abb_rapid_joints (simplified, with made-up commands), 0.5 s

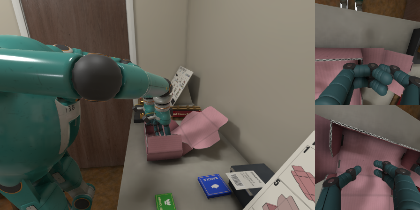R joints 89 38 -86 83 94 -64 -49, 499 -32 59, 2 19 -98, -37 92 17, 27, tips 0 -23 144, 12 22 146, -12 22 146. L joints 79 39 -76 92 75 -90 -18, 450 117 36, -1 17 -98, -3 98 17, 0, tips 0 31 129, 12 23 91, -12 21 94. Torso joints 482. Base. Camera 430 -647 425, 8 94 -33, 100 -9 -2
T_ROB_R: MoveAbsJ [89.3,37.7,-86.4,83.0,93.7,-64.0,-49.3], v10, fine, tool0;
T_ROB_R: g_MoveTo 27.5;
T_ROB_R: Set_thumb [0.0,-22.6,144.2];
T_ROB_R: Set_index [11.5,21.9,145.9];
T_ROB_R: Set_middle [-11.5,22.0,145.9];
T_ROB_L: MoveAbsJ [78.7,38.8,-76.5,92.5,75.5,-90.3,-17.9], v10, fine, tool0;
T_ROB_L: g_MoveTo 0.0;
T_ROB_L: Set_thumb [0.0,30.8,129.3];
T_ROB_L: Set_index [11.5,22.9,90.7];
T_ROB_L: Set_middle [-11.5,21.2,93.6];
Set_torso [481.5];
Set_base [0.0,0.0,0.0];

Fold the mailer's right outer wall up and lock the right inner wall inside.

T_ROB_R: MoveAbsJ [91.4,39.4,-84.9,87.8,94.6,-64.1,-66.7], v80, fine, tool0;
T_ROB_R: g_MoveTo 33.6;
T_ROB_R: Set_thumb [0.0,-26.4,145.1];
T_ROB_R: Set_index [11.5,24.8,146.6];
T_ROB_R: Set_middle [-11.5,24.9,146.6];
T_ROB_L: MoveAbsJ [78.3,38.5,-77.0,91.8,75.0,-90.0,-18.0], v10, fine, tool0;
T_ROB_L: Set_thumb [0.0,30.8,129.7];
T_ROB_L: Set_index [11.5,20.3,96.9];
T_ROB_L: Set_middle [-11.5,21.2,93.9];
Set_base [0.0,-0.1,0.0];
